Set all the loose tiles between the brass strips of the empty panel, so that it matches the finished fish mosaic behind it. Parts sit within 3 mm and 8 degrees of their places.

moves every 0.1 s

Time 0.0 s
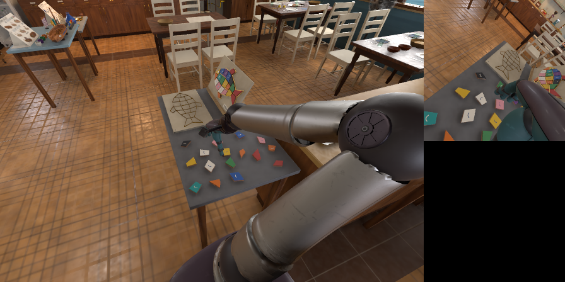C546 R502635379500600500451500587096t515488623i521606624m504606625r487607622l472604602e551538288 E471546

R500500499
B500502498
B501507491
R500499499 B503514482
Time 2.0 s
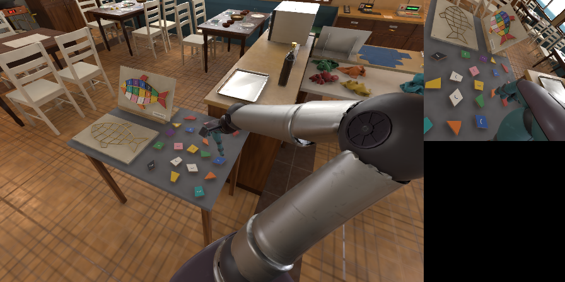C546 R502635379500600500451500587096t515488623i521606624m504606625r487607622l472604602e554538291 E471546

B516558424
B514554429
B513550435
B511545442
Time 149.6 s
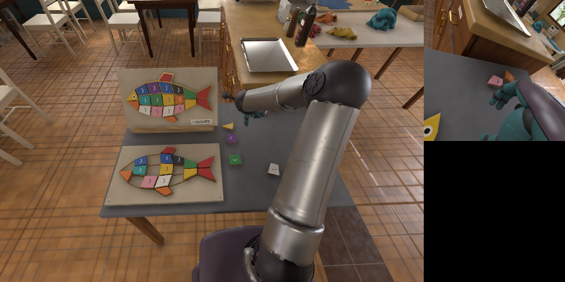C552 R548659410503600503558495581048t515515624i524578626m506578625r490541566l479539560e556552320 E497552

R564499551499498501500
R562498553499498501500
R560500553499498501500
R556506550499498502500
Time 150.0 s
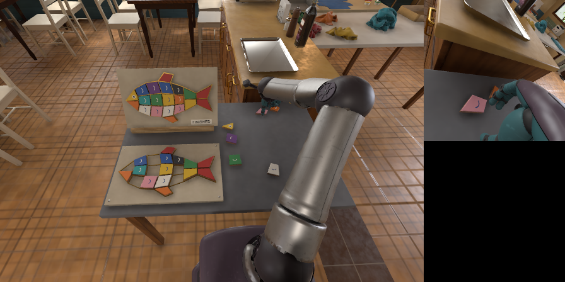C552 R566659426502600502556498583048t515515624i524578626m506578625r490541566l479539560e568565326 E497552

R549513545499498502500
R537517534
R525518524500499500500
R512512512
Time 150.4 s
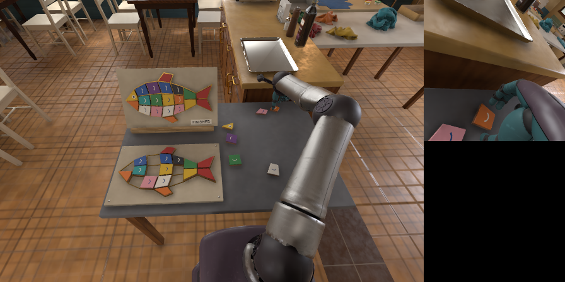C552 R583664441500600500555500584048t515515624i524578626m506578625r490541566l479539560e575581333 E497552

R504506505
hold
hold
hold
hold
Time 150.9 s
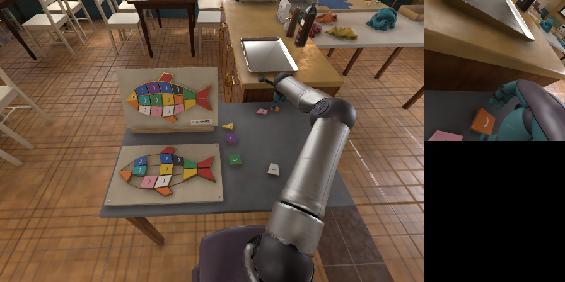C552 R585666443500600500554500584048t515515624i524578626m506578625r490541566l479539560e575584334 E497552

hold
R498499499
hold
R498499499
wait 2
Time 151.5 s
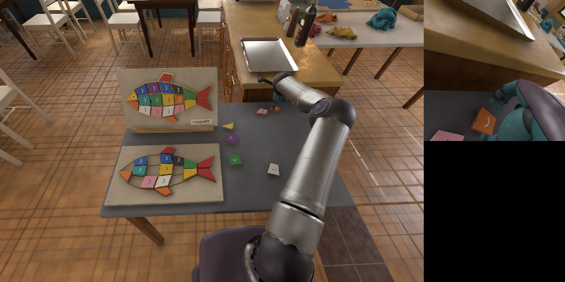C552 R584666443500600500554500584048t515515624i524578626m506578625r490541566l479539560e575584334 E497552

R500508499500499501500
R500515498500498501500t500505500i500495500m500495500
R500517498
R500511499t500505500i500494500m500495500
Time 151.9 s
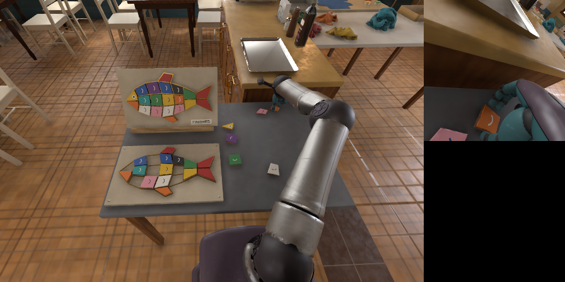C552 R584669442500600500553500585043t515517625i524575626m506575625r490541566l479539560e575586335 E497552

R500504499t500505500i500494500m500495500
Ri500494500m500495500
Rt500499500i499500500m500495500
Rt500502499i499497499m500499500
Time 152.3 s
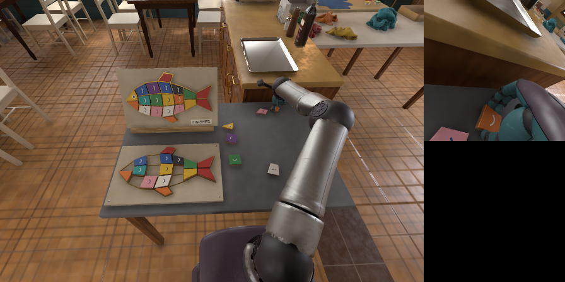C552 R584671442500600500553500585036t515520625i524571626m506569625r490541566l479539560e576586335 E497552

Rt501508499i499495499m500499499r500500499l500500499
R500499499t501513498i500493499m500497499r500500497l501500497
R500493499t501515497i500492498m500495498
R499486498r500500497l501501497
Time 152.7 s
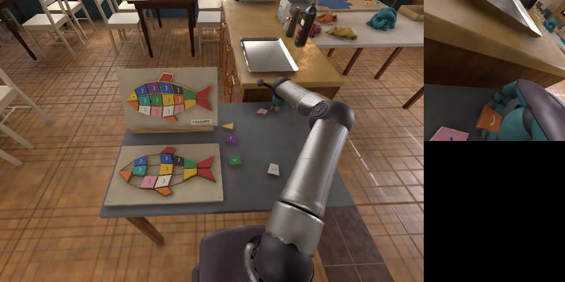C552 R584671442500600500553500585034t515521624i524570626m506569625r490541564l479539557e576586335 E497552

R492479493501499500500t501514497i499491498m500494498r500500497l501501497
R483475486501498499500r500500497
R470473475501496499500r500500497l500500498
R459474465501494498500
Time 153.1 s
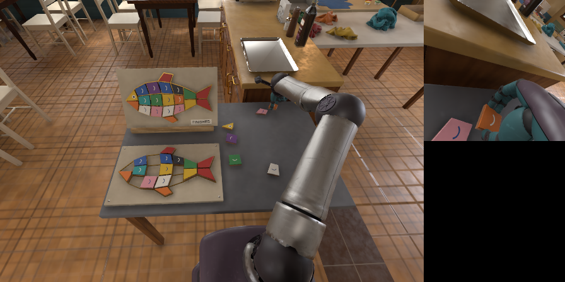C552 R579663439500600501551499586033t514521624i524570626m507569625r490541560l479540554e575578331 E497552

R448481456502492499500t502514497r500501497l500500498e481447475
R441490452502491499500e474450476
R438496450502491499500e470456478
R438499449502491498500r499501498l500501499
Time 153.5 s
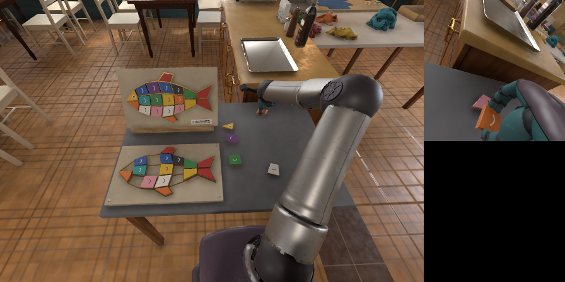C552 R561659424502600504543496590033t515521624i524570626m507569625r490541558l479540552e567560323 E497552

R438500449502491499500
R438500448502491499500
R438500449502491499500r500501499l500501499
R438500449502491499500
